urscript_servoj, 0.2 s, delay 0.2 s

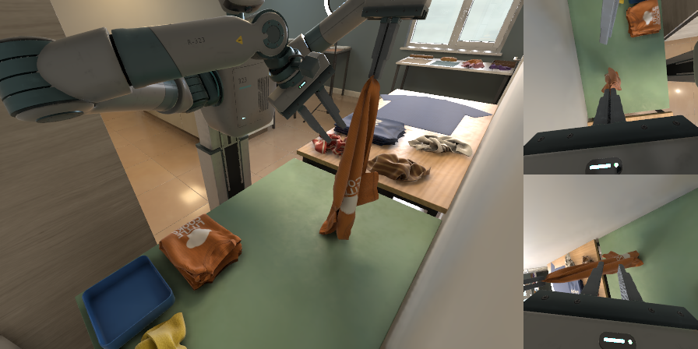R joints 121 56 -98 127 106 -55 100, 527 -132 458, 32 55 -78, -34 -70 -63, 34. L joints 130 25 -99 94 131 -85 -21, 533 39 552, 0 -21 -98, -100 0 0, 3. Torso joints 738. Base. Camera 779 -614 699, -59 57 -57, 71 70 -4
servoj([2.1082, 0.9827, -1.7156, 2.2199, 1.8463, -0.9650, 1.7411]) # right
rq_move(187) # right
servoj([2.2759, 0.4417, -1.7241, 1.6473, 2.2845, -1.4830, -0.3735]) # left
rq_move(250) # left
set_torso([0.738])
set_base([0.000, 0.000, 0.0000])

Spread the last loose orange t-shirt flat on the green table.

servoj([1.9880, 1.1368, -1.6339, 2.1823, 2.0276, -0.9687, 1.1603]) # right
servoj([2.2756, 0.4411, -1.7239, 1.6451, 2.2848, -1.4841, -0.3753]) # left
rq_move(255) # left
